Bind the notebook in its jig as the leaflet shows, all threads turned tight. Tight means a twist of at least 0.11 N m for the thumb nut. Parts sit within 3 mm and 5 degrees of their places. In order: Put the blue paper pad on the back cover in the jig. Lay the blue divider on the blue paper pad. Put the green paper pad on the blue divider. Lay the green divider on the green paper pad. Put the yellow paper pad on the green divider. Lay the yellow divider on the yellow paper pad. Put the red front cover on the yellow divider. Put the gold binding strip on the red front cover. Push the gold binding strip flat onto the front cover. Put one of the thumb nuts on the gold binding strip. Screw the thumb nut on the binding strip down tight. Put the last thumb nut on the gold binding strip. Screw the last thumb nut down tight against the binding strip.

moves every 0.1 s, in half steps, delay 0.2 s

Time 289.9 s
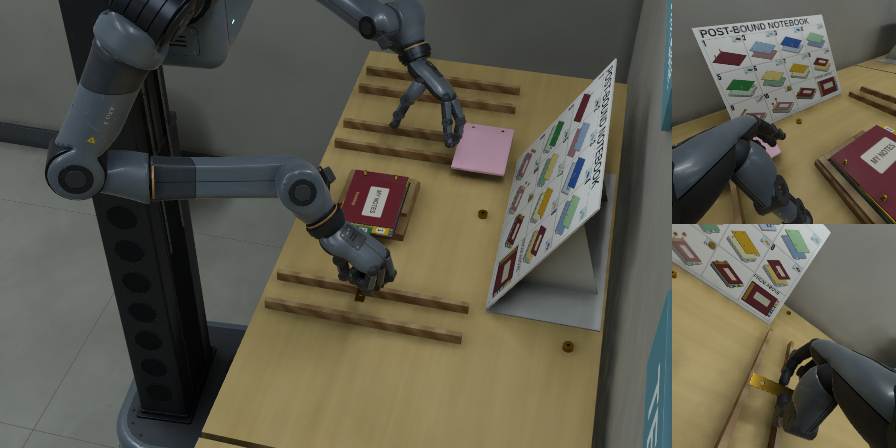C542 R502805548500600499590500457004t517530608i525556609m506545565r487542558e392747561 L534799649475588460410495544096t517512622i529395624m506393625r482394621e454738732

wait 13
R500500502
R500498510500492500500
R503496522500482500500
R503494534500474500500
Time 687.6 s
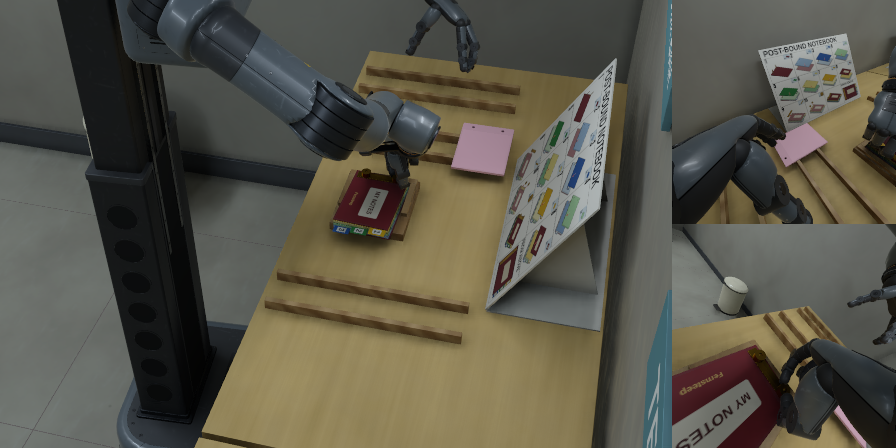C542 R519810626500600500493500600003t513532607i525558609m506545564r486543556e492710536 L543781685476588459410495544096t517512622i529395624m506393625r482393621e454714749

hold
hold
Rt511520489
hold
hold
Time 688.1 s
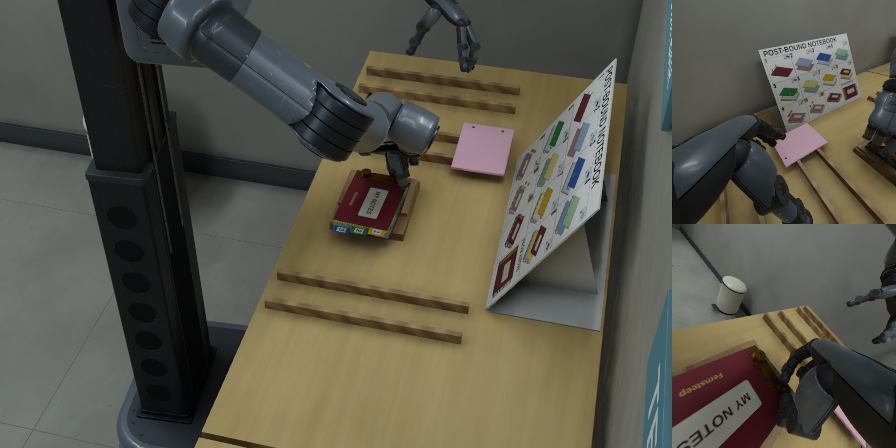C542 R519810626500600500494500600003t513532607i525558609m506545564r486543556e492710536 L544781685476588459410495544096t517512622i529395624m506393625r482393621e454714749

hold
hold
hold
R506504498500528500500e475522481
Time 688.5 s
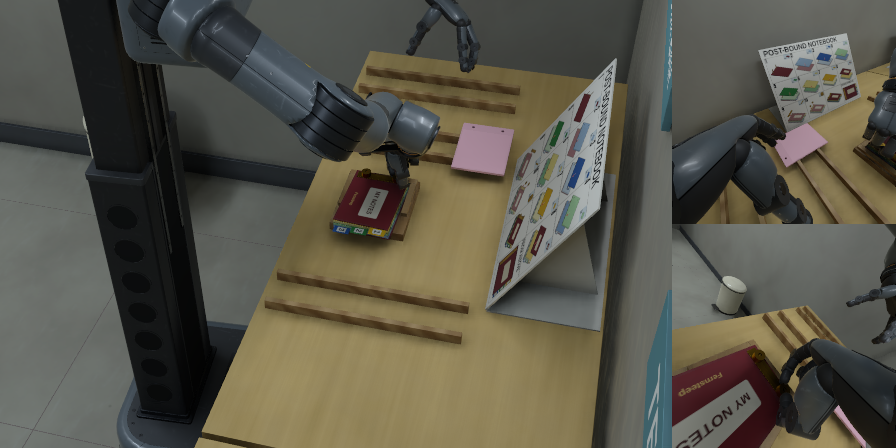C542 R519810626500600500494500600003t514532607i525558609m506545564r486543556e492710536 L544781685476588459410495544096t517512622i529395624m506393625r482393621e454714749

R504504498500552500500e437564464
R504504498502558500500
R504504498502538500500
hold
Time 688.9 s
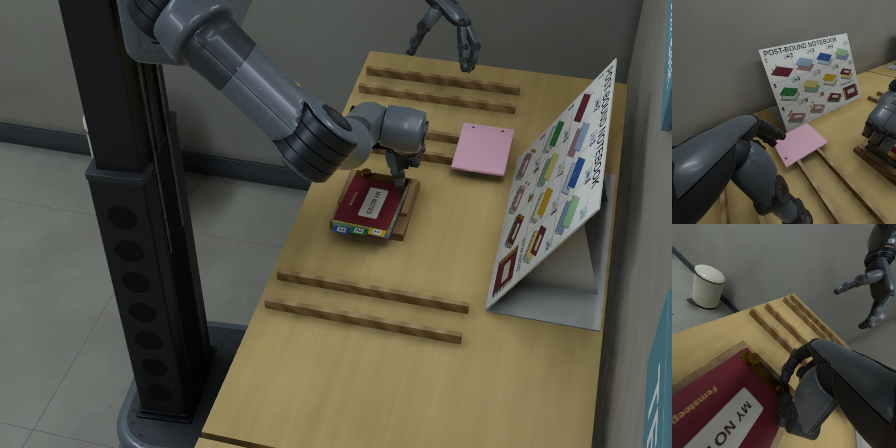C542 R519810625500600500522500597003t514532607i525558609m506545564r486543556e481720531 L544781685475588459410495544096t517512622i529395624m506393625r482393621e454714749

hold
hold
hold
Rt512520489
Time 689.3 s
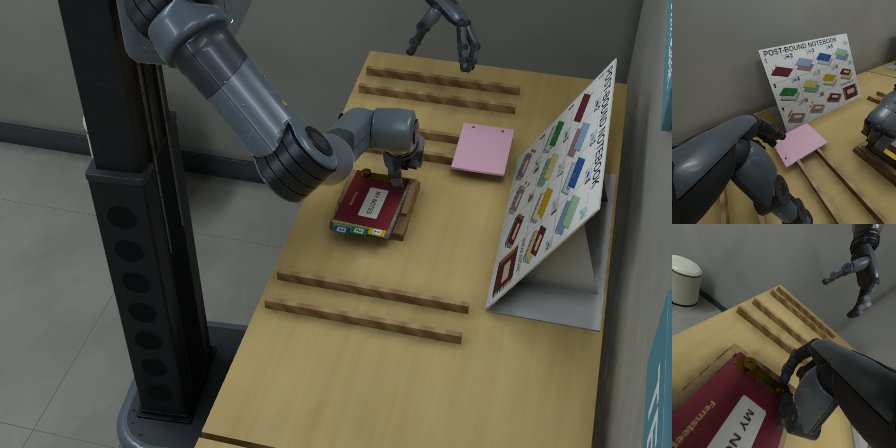C542 R519810625500600500528500596003t513532607i525558609m506545564r486543556e479723530 L544781685475588459410495544096t517512622i529395624m506393625r482393621e454714749

hold
hold
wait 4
R502504500500540500500
R502504498500574500500t513521488i499480485
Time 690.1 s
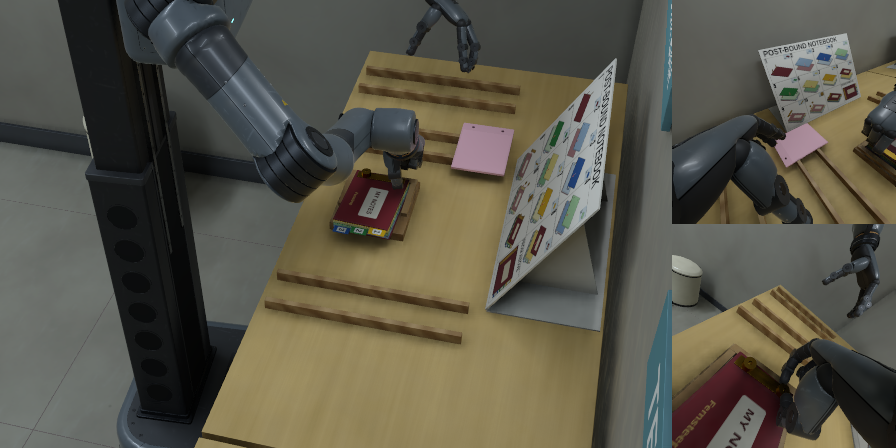C542 R519810625500600501527500596003t513532607i525558609m506545564r486543556e479723530 L544781685476588459410495544096t517512622i529395624m506393625r482393621e454714749

R500504496500556500500
R494504498500522500500
hold
hold
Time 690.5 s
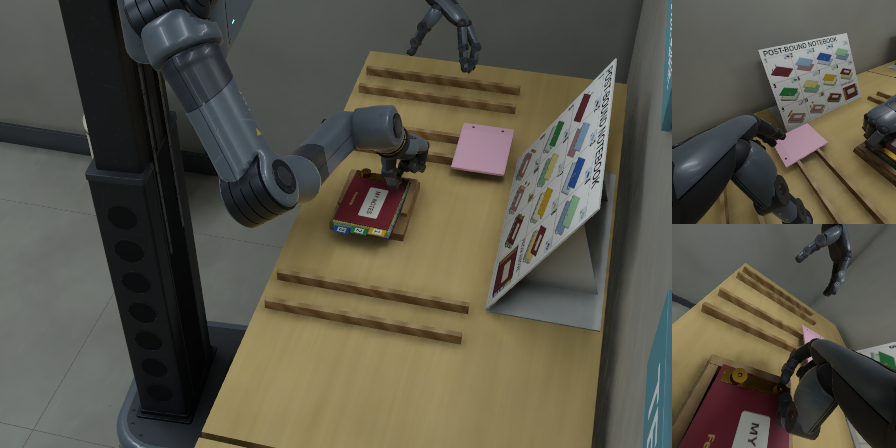C542 R521809624500600500559500581003t515532608i525558609m506545564r486543556e464736531 L544781685475588459410495544096t517512622i529395624m506393625r482393621e454714749

hold
hold
hold
hold
hold
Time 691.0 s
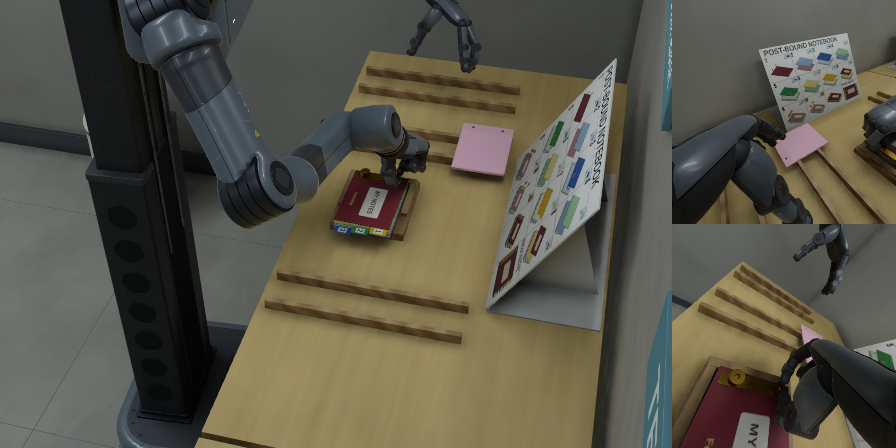C542 R521809624500600500560500580003t516532608i525558608m506545564r486543556e464736531 L544781685475588459410495544096t517512622i529395624m506393625r482393621e454714749

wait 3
Rt509520489i499482487
Rt505510496i499490495
Rt499500500i500499500
Rt500499500i500501500
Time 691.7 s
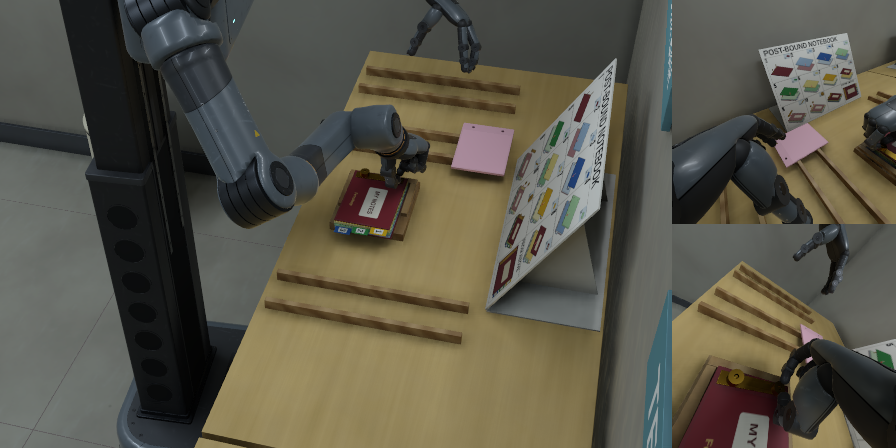C542 R521809624500600500560500580003t517532608i525558608m506545564r486543556e464736531 L544781685475588459410495544096t517512622i529395624m506393625r482393621e454714749

Rt500498500i500502500
Rt500497500i500503500
Rt500496500i500503500
Rt501491501i501510500m500499504r500498504
Rt501494500i501511500m500500506r500499505
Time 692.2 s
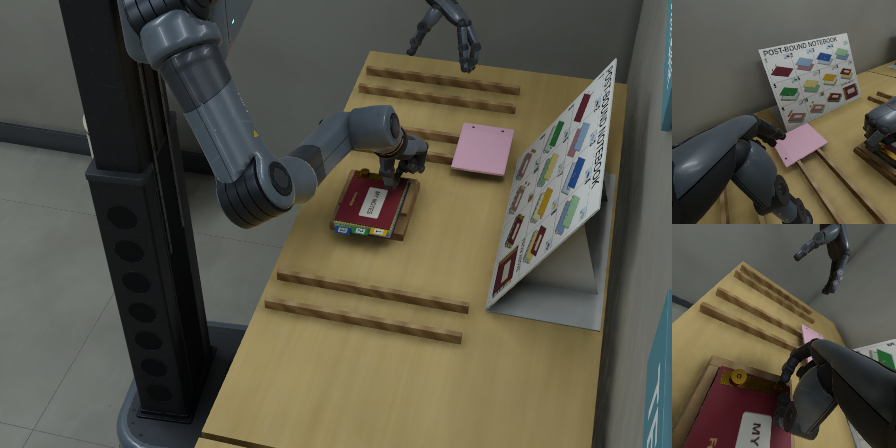C542 R520810624500600500560500580006t516530608i525560609m506545564r486543556e463736531 L544781685475588459410495544096t517512622i529395624m506393625r482393621e454714749

Ri501507500m500500506r500499505
Ri500501500m500500506r500499506
Rm500499505r500499505
Rr500499504
